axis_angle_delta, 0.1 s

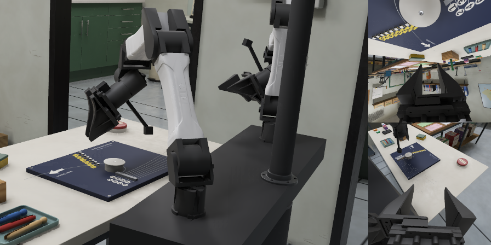R 238 -364 980, 59 61 -53, 64 -75 -15, 75. L 438 79 890, 53 57 -62, -72 70 3, 37. Camera -329 1274 1330, 38 -89 -26, -91 -41 8

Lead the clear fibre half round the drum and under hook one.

done
